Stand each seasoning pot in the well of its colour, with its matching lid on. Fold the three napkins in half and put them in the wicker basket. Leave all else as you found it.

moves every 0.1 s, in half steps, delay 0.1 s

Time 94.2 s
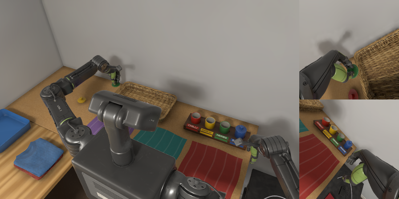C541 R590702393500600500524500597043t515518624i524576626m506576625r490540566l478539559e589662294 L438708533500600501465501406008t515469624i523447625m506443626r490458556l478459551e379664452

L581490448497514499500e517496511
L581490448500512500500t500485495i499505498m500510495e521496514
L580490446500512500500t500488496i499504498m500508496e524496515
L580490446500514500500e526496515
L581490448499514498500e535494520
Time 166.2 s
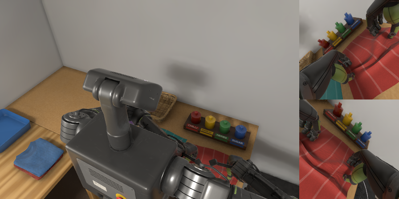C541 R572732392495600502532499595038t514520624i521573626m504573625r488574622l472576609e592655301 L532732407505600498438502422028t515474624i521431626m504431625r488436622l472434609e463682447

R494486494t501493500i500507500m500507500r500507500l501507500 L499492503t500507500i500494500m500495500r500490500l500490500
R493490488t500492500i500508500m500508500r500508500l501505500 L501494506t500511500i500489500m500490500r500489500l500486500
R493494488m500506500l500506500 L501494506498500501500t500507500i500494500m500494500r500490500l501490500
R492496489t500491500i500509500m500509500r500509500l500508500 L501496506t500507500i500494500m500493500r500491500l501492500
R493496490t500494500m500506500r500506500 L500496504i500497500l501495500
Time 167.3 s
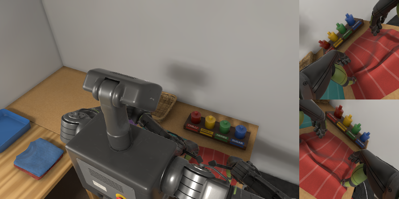C541 R570729389495600502532499595072t515503625i521591626m504590625r488591622l472593608e591652298 L533731409505600498438501422052t515487624i521420626m504419625r487419622l473416610e462681448

hold
R497500499 L497500499
R497506499 L497504499
R497512499 L497506499
R497514499 L497508499
R497514499 L497508499
R497510499 L498508501
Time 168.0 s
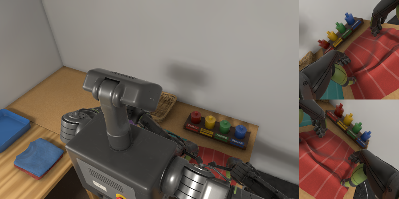C541 R570732389495600502532499595072t515503625i521591626m504591625r488591622l472593608e591653299 L532732409505600498437501422052t515487624i521420626m504419625r487419622l473416610e462681447

R497508499 L497510499
R497508499 L497508499t501500500
hold
R499506498
R499504498t501500500 L497506499m499500501
hold
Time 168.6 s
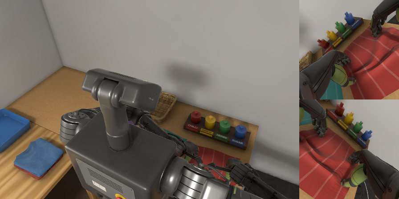C541 R570733389496600502532499595072t515503624i521591626m504591625r488591622l472593608e591654300 L533733409505600498438501422053t514487624i521420626m504419625r487419622l473416610e462682447

Lt502500501
Rm500501501 L497506499
hold
Lt503500500
Rm500501500 L497506499
hold
Lm500499500
Rt501499500m500501500
Lt504500500
Rt501502500i500502499m500500501r500495500l500496501 Lt502498500i500501500m500501500r500506500l500507500
Rt501513500i500496500m500497500l500495501 Lt501493500i500504500m500502500
Rt501525499i499489501m500493500 L498504501498500501500t502486498i500508499m500504499
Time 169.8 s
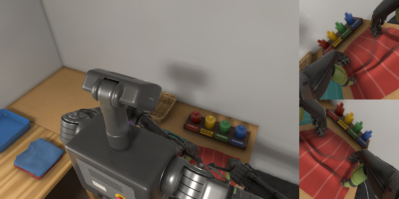C541 R570733389496600502532499595073t515503624i521591626m504591625r488591622l472592608e591654300 L533733409505600498437501422052t514487624i521420626m504419625r487420622l473418610e462682447

R498506501t503540494i499481500m500488499r500498500 L498506501t502476496i500512498m500507499
Rt503543491i499481498m500486498r500497500l500498500 Lt503470492i500515497m500511498r500503500l500502500
R502504504t504540489i500482496m500485498r500493500l500493500 Lt502479495i500512498m500512499r500505500l500504500
Rt501517494i500484496m500486498r500485500l500485500 L496506497t500495499i500505499r500507500l500506500
Rt499498502i500491498m500490500r500484500l500485500 Lt499506503i500500501m500508500r500507500l500507500
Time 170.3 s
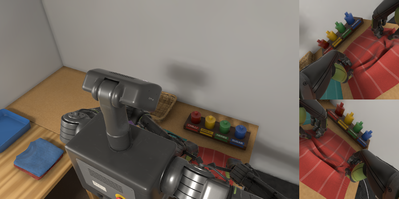C541 R570733389495600502532499595015t517544617i520572625m504577623r488584622l472585609e591654300 L533733409505600498437501422012t517458618i521436623m504425624r487427622l473425610e462682447

R495502496t498488506i500499501m500494501r500487500l500488500 Lt498510504i500498501r500506500l500507500
Rt498487506m500497501r500491500l500492500 L492506493t499510504i500497502m500505501
R496504497t499489504i500502501m500498501 L493508495t499508502r500503500
Rt499492503i501502501r500497500 Lt500506502i500498501l500502500
Rm500498501r500499500 Lm500505500
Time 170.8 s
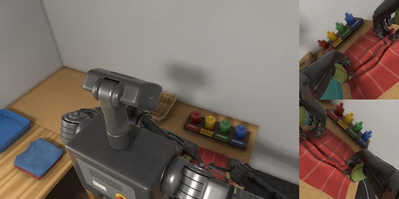C541 R570733389496600503532499595016t516536622i520566624m504569624r488565622l472567609e591654300 L533733410505600498437502422021t516467623i521435625m504427625r487435622l473434610e462682447

Rt500491502i500505501m500503501r500505500l500504501 L494508494t500506501i500497500m500503500r500497500l500497500
R497506495t499483502i500511501m500509501r500511500l500512501 Lt500509501i500494500m500500501r500492500l500492500
Rt499479502i500513501m500512501r500514500l500515500 Lt500511501i500492500m500498500r500490500l500490500
R498504496t499478502i500513501m500512502r500512500l501512499 L493506495t500511501l500492499
Rt500478501i500511500m500510501 Lt499510501
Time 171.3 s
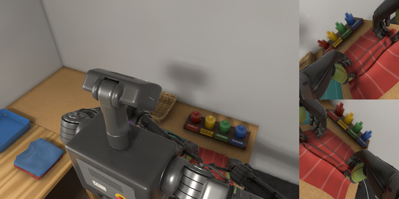C541 R570733389496600503532499595028t515530623i521573625m504573624r488574622l472577610e591654300 L533733409505600498437502422030t515473623i521429625m504427625r487429622l472428610e462682447

Rt500479501m500508501 Lt499511501m500499501l500498500
Rt500480501i500501500m500508501 L495506496t499511501
R495504496t499482500i500498500 Lt499512501
Rt499483500i500497500 L495508496t499511501
Rt500495500i500499500m500500501r500496500l500496500 Lt500504501m500499501r500505500l500505500
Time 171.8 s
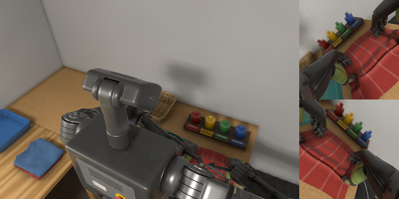C541 R570733389496600502532499595053t515514624i521582625m504583625r488581622l473583609e591654300 L533733409505600498438501422037t515478624i521426625m504426625r487426622l472423609e462682447

Rt501518499i500494500m500496500 Lt500494500i500503500m500501500
Rt502535494i500486498m500492499r500497500 L493506495t501486498i500507499m500503500
Rt503546488i500480497m501488498 Lt501482496i500509498m500505499l500502500
R500504500t503539487i500483496m501486497r500497500l500497500 L496506497t502482495i500510498m500508499r500502500l500503500
Rt502517494i500489497m500485498r500492500l500492500 Lt499510502i500497501m500503500r500500499l500500499
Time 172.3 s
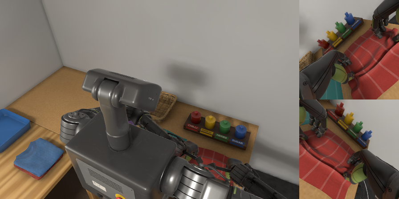C541 R570733389496600503532499595022t516536620i521568624m504580625r488577622l473579609e591654300 L533733409505600498437501422023t516467622i521432624m504426625r487431622l472428609e462682447

R496502497t499498503i500497500r500490500l500490500 L495506496m500503501r500498500l500498500
R497496499500500500500t499491506i500498501m500494501r500491500l500491500 L497498499500500500500i500494502r500497500
Rt499493505i499497500m500497501r500492500l500494500
Rt500498502i500496500m500497501r500493499l500495500 Lt500505501m500503501
Rt500503500m500496500r500495500l500496500 Lt500504501
